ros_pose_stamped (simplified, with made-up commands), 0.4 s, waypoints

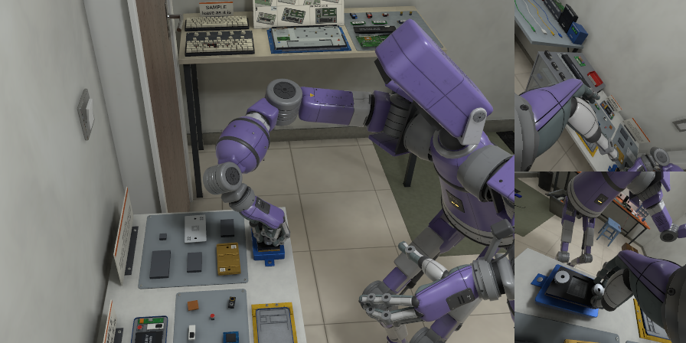R 510 -173 52, 0 1 -100, -77 64 0, 25, tips 15 26 125, 24 66 125, 6 66 125, -10 43 55. L 547 232 342, 18 -93 -31, -91 -28 31, 96, tips 15 12 123, 21 -106 124, 4 -106 125, -13 -107 122. Base. Camera 1032 613 1029, -41 -66 -63, -85 53 -1
right_pose: {position: {x: 0.5099, y: -0.1730, z: 0.0521}, orientation: {x: -0.423, y: 0.906, z: 0.003, w: 0.003}}
right_gripper: {position: 0.0247}
right_thumb: {thumb_x: 0.0148, thumb_y: 0.0263, thumb_z: 0.1245}
right_index: {index_x: 0.0244, index_y: 0.0656, index_z: 0.1254}
right_middle: {middle_x: 0.0062, middle_y: 0.0662, middle_z: 0.1249}
right_ring: {ring_x: -0.0099, ring_y: 0.0429, ring_z: 0.0554}
left_pose: {position: {x: 0.5470, y: 0.2325, z: 0.3416}, orientation: {x: 0.701, y: -0.405, z: 0.386, w: 0.442}}
left_gripper: {position: 0.0960}
left_thumb: {thumb_x: 0.0150, thumb_y: 0.0120, thumb_z: 0.1231}
left_index: {index_x: 0.0211, index_y: -0.1056, index_z: 0.1242}
left_middle: {middle_x: 0.0040, middle_y: -0.1062, middle_z: 0.1253}
left_ring: {ring_x: -0.0126, ring_y: -0.1069, ring_z: 0.1215}
base: {forward: 0.0000, left: 0.0000, turn_left: 0.000}

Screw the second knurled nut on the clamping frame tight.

right_pose: {position: {x: 0.5098, y: -0.1735, z: 0.0523}, orientation: {x: -0.802, y: 0.598, z: -0.002, w: 0.001}}
right_gripper: {position: 0.0252}
right_thumb: {thumb_x: 0.0150, thumb_y: 0.0261, thumb_z: 0.1245}
right_index: {index_x: 0.0234, index_y: 0.0672, index_z: 0.1254}
right_middle: {middle_x: 0.0062, middle_y: 0.0664, middle_z: 0.1249}
right_ring: {ring_x: -0.0099, ring_y: 0.0402, ring_z: 0.0639}
left_pose: {position: {x: 0.5468, y: 0.2327, z: 0.3417}, orientation: {x: 0.701, y: -0.405, z: 0.386, w: 0.443}}
base: {forward: -0.0001, left: 0.0002, turn_left: 0.000}
